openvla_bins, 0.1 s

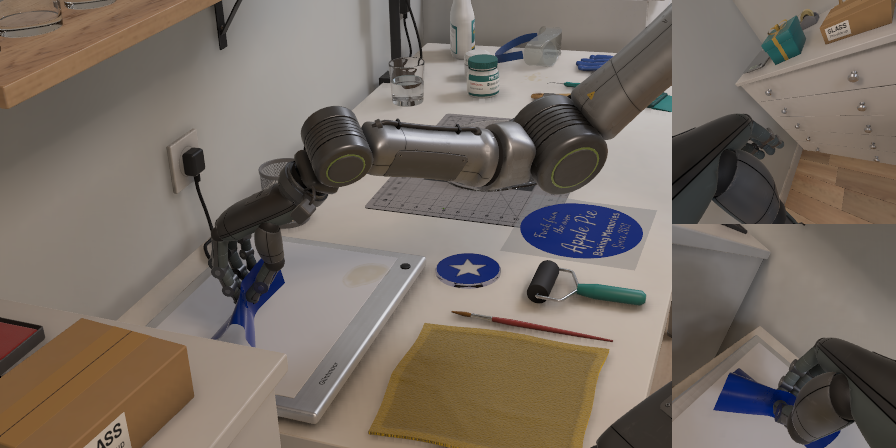R -113 92 1294, 0 88 47, -96 -13 25, 0, tips 19 53 144, 25 69 147, 5 71 147, -15 70 145, -33 72 130. L 211 229 664, 7 89 45, 93 -22 30, 114, tips 18 13 147, 25 -124 148, 5 -124 149, -15 -125 145, -33 -123 122. Camera 751, -7 -89 -45

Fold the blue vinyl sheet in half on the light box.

125 127 131 134 127 142 0 128 128 128 128 128 128 128 128 128 128 128 128 128 128 128 128 128 128 128 128 128 255 128 128 128 128 128 128 128 128 128 128 128 128 128 128 128
